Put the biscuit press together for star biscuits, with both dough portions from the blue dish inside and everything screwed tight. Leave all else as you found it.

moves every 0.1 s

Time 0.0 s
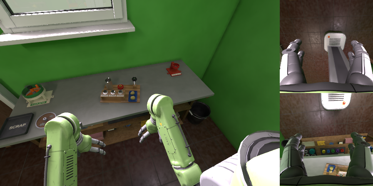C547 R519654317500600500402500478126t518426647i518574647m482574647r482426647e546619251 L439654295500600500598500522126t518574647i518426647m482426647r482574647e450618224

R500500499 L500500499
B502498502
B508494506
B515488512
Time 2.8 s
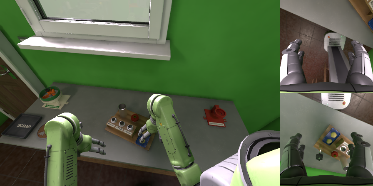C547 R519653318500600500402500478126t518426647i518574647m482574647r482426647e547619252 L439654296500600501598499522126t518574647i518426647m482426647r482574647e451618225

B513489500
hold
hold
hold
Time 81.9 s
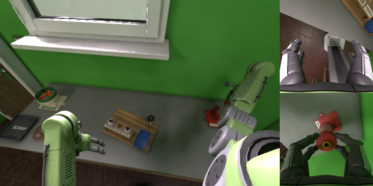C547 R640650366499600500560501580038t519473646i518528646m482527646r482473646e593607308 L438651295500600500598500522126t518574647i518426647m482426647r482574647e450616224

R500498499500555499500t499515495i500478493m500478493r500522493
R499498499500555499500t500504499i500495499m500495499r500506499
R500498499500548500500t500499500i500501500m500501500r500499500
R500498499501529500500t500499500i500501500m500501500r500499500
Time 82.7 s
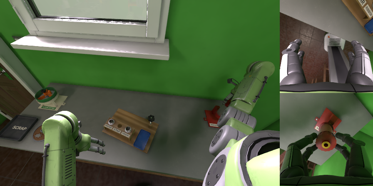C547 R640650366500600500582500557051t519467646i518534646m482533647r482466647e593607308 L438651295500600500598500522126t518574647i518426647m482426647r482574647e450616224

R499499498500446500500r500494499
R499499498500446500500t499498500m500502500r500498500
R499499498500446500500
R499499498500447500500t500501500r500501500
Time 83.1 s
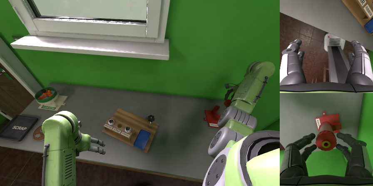C547 R640649366500600500520500598056t518463646i518535646m482536647r482463647e593606308 L438651295500600500598500522126t518574647i518426647m482426647r482574647e450616224

R499499498500447500500
R499499499500447500500r500501500
R499498499500447500500
R499498499500447500500
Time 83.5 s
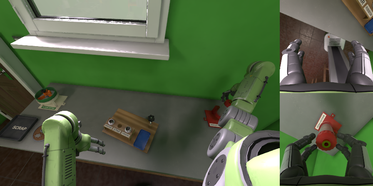C547 R640649366500600500447500585055t518464646i518535646m482536647r482464647e593605308 L438651295500600500598500522126t518574647i518426647m482426647r482574647e450616224

R499499498500447500500
R499499498500447500500
R499499498500447499500
R499498499500446499500
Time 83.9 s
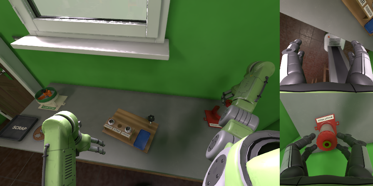C547 R640650366500600500403500525055t518464646i518535646m482536647r482464647e592604308 L438651295500600500598500522126t518574647i518426647m482426647r482574647e450616224

R498499499500446500500e500499500
R499498499500447500500
R499499498500447500500t500504500i500497500m500496500r500504500
R500498498500447500500t500505500i500495500m500495500r500505500
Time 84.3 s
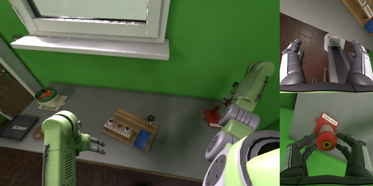C547 R640649366500600500413500451052t518466646i518534646m482534647r482465647e592602307 L438651295500600500598500522126t518574647i518426647m482426647r482574647e450616224

R499499498500454500500m500495500r500505500
R499499499500473500500t500505500i500495500m500495500r500505500
R499499499500490500500t500505500i500495500m500495500r500505500
R499498499t500505500m500495500r500505500
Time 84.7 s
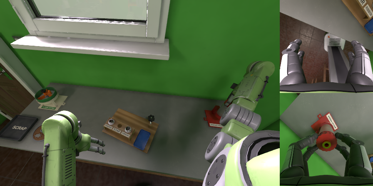C547 R640649366500600500434500425043t518471647i518530647m482530647r482470647e592601307 L438651295500600500598500522126t518574647i518426647m482426647r482574647e450616224

Rt500501500i500499500m500498500r500502500
R499499498501507500500t500509497i500486496m500485496r500514496
R499499498501527500500t500518494i500473491m500473491r500527491
R499498498500547500500t500524491i500466487m500465486r500533486
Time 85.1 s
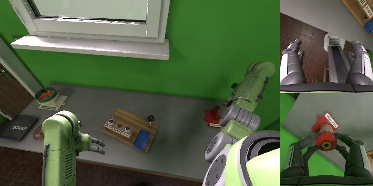C547 R640650366500600500418500443039t519473646i518528646m482528646r482472646e592602307 L438651295500600500598500522126t518574647i518426647m482426647r482574647e450616224

R499498499500556500500i500468488m500467487
R499498499500558500500t500522492
R499498499500558500500r500532487
R499498499500558500500
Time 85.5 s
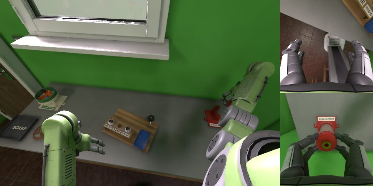C547 R640650366500600500402500521038t519474646i518528646m482528646r482473646e592604308 L438651295500600500598500522126t518574647i518426647m482426647r482574647e450616224

R499498499500557500500
R499498499500558500500
R499498499500558500500
R499498499500557499500
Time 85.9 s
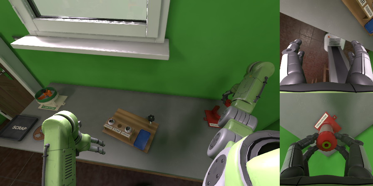C547 R640650366500600500449500586038t519474646i518528646m482528646r482473646e592606308 L438651295500600500598500522126t518574647i518426647m482426647r482574647e450616224

R499498499500557499500
R500498499500558500500
R500498499501558500500
R500498499501552500500
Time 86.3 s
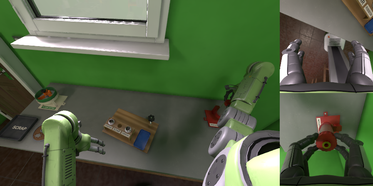C547 R640650366500600500528500596038t519473646i518527646m482528646r482473646e593607308 L438651295500600500598500522126t518574647i518426647m482426647r482574647e450616224

R500497499500536500500
R500497499500522500500
R500498499500515499500
R500498499500513499500
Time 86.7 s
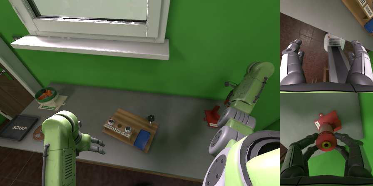C547 R640650366500600500557500582038t519473646i518527646m482528646r482473646e593607308 L438651295500600500598500522126t518574647i518426647m482426647r482574647e450616224

R500497499500509500500
R500497499500506500500
R500498499500505500500
R500497498500505500500
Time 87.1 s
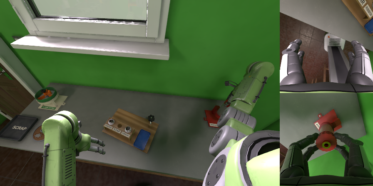C547 R640650366500600500563500577038t519473646i518527646m482528646r482473646e593607308 L438651295500600500598500522126t518574647i518426647m482426647r482574647e450616224

R500497498500505500500
R500498499500505499500
R500497499500505499500
R499498498500499500500
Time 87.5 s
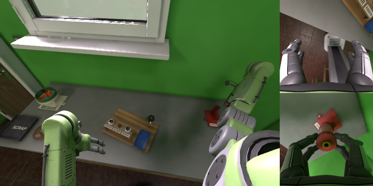C547 R640650366500600500567500575038t519473646i518527646m482528646r482473646e593607308 L439651295500600500598500522126t518574647i518426647m482426647r482574647e450616224

hold
hold
R499498498500502500500
hold
Rt499517495i501476493m501475492r501525492
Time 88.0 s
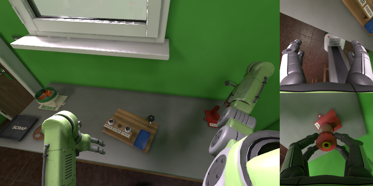C547 R640650366500600500565500576039t519473646i518528646m482528647r482472646e593607308 L438651295500600500598500522126t518574647i518426647m482426647r482574647e450616224

Rt500506498i500492498m500491498r500509498
Rt500499500i500501500m500501500r500499500
Rt500499500i500501500m500501500r500499500
R499497498t500499500i500501500m500501500r500499500
R499489498t500498500i500502500m500501500r500498500
R499480498t500495500i500505500m500505500r500495500
R496474498501498500500t500494500i500506500m500507500r500493500
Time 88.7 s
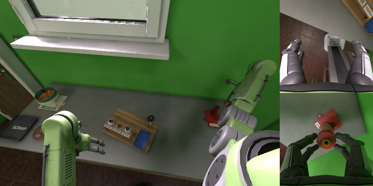C547 R640646365500600500566500575047t519469646i518531646m482531647r482469647e593606308 L438651295500600500598500522126t518574647i518426647m482426647r482574647e450616224

R491474498500496500500m500505500r500495500
R480476498500492500500
R470477498500489500500i500501500
R460480496500486500500
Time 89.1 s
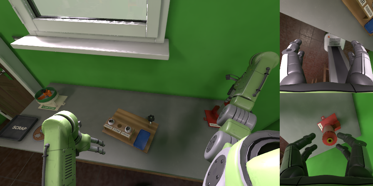C547 R633637365500600501558499582056t519464646i518536646m482536647r482464646e589602308 L438651295500600500598500522126t518574647i518426647m482426647r482574647e450616224

R451480496499483500500
R445483495499482501500t500505500i500495500m500495500r500505500
R443487495499482501500t500506500i500491499m500491499r500509499
R442493495499481501500t500501500i500498500m500498500r500502500
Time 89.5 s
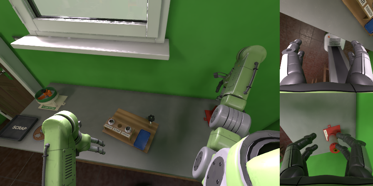C547 R613630364500600501536499593048t519468646i518532646m482532647r482468646e576595302 L439651295500600500598500522126t518574647i518426647m482426647r482574647e450616224

R442498496499481501500t500503500i500496500m500495500r500504500
R443502496500481501500t500501500i500501500m500501500r500499500
R443506495500482501500t500501500
R443509495499482501500i500501500r500499500
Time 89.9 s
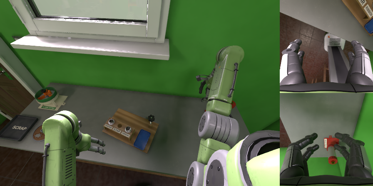C547 R590630363500600501510499599045t519469646i518531646m482530646r482470646e563596295 L439651295500600500598500522126t518574647i518426647m482426647r482574647e450616224

R443512495499481501500e474502485
R443514495499481500500
R444516494500481500500
R446518493500482501500
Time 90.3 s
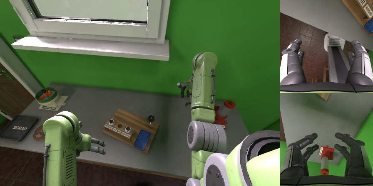C547 R566637361501600500483500599046t519469646i518531646m482531646r482469646e553600289 L439652295500600500598500522126t518574647i518426647m482426647r482574647e450617224

R447519493500482501500e482520491
R447520493500482501500e483521493
R448522493500482501500
R449522492500481501500
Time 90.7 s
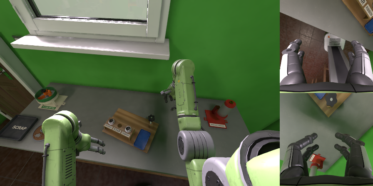C547 R545644358500600500459500591046t519469646i518531646m482531646r482469646e545607286 L439651295500600500598500522126t518574647i518426647m482426647r482574647e450616224

R450524491500481500500
R453525491500482500500e486515494
R456526491500484501500e488514495
R465524493500487501500
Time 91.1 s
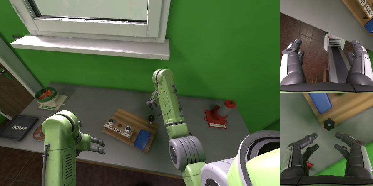C547 R525654355501600500437500577046t519469646i518531646m482531646r482469646e540614283 L439651295500600500598500522126t518574647i518426647m482426647r482574647e450616224

R478520495500490501500
R488513497500493501500
R495507498
R500501499
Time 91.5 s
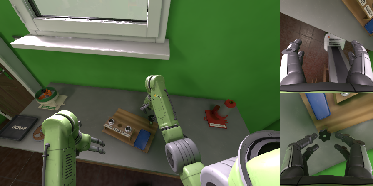C547 R518661354500600500429500570046t519469646i518531646m482531646r482469646e538617282 L439651295500600500598500522126t518574647i518426647m482426647r482574647e450616224

hold
hold
R501509496
R501519495t500502500i500498500m500498500r500502500
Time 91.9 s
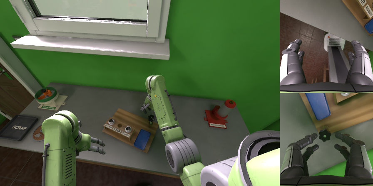C547 R518662354500600500429500570046t519469646i518531646m482531646r482469646e538618282 L439651295500600500598500522126t518574647i518426647m482426647r482574647e450616224

R501523495t500504500i500496500m500495500r500504500
R501520498t500504500r500504500
R501513499t500504500i500496500m500495500r500504500
R500506499t500504500i500496500m500495500r500504500
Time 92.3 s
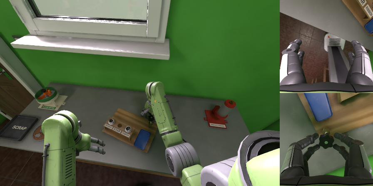C547 R519670353500600500429500570038t519473646i518527646m482526646r482473646e538623280 L439651295500600500598500522126t518574647i518426647m482426647r482574647e450616224

Rt500504500i500496500r500504500
Rt500504500i500496500m500496500r500504500
Rt500504500i500496500m500496500r500504500
R501499499t500504500i500496500m500496500r500504500
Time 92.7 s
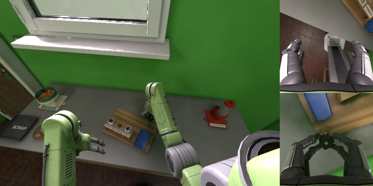C547 R519671353500600500429500570028t519478646i518523646m482522646r482477646e538623280 L439651295500600500598500522126t518574647i518426647m482426647r482574647e450616224

Rt500501500i500496500m500501500r500504500
Rt500499500i500496500m500501500r500499500
R500498499t500504499i500495499m500493498r500506499
R500489499t500512496i500486495m500483494r500515495
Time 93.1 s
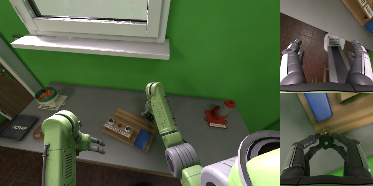C547 R519670353500600500429500570026t519478647i518520647m482522647r482478647e538623280 L439651295500600500598500522126t518574647i518426647m482426647r482574647e450616224

R500480499t500516494i500480491m500477491r500522491
R500472499i500480492m500479492
R502470499500499499500t499514495i500479492m500479492r500521492
R510472501500495499500t499515494i500478491m500477491r500523491
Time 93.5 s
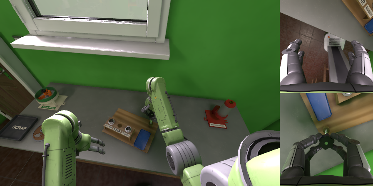C547 R519660353500600500429500570021t519482646i518519646m482519646r482481646e538618281 L439651295500600500598500522126t518574647i518426647m482426647r482574647e450616224

R521476504500491500500
R534475507500487500500
R544473509500485500500
R549473510500483500500e513481511
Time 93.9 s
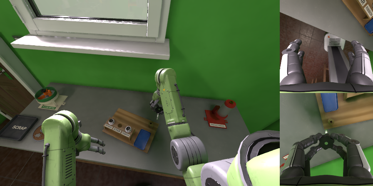C547 R532650356500600500418500557021t519482646i518518646m482519646r482481646e542610282 L439651295500600500598500522126t518574647i518426647m482426647r482574647e451616224

R549473511500483500500e514485514
R548473511500482499500e514485516
R548473510500482499500
R548473510500482499500
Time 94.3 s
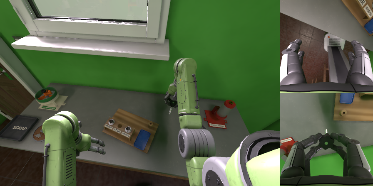C547 R552640360499600500406499535021t519482646i518518646m482519646r482481646e548604288 L439652295500600500598500522126t518574647i518426647m482426647r482574647e450617224

R548473510500483499500
R548472510500483499500
R547470509500483499500e520476517
R546469508500482499500
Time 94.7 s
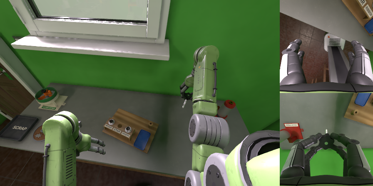C547 R571629365500600500401500511021t519482646i518518646m482519646r482481646e556593294 L439652295500600500598500522126t518574647i518426647m482426647r482574647e450617224

R546469508501482500500
R546469506501483500500e523475516 Le500501501
R548470504501483499500
R550476501500483499500
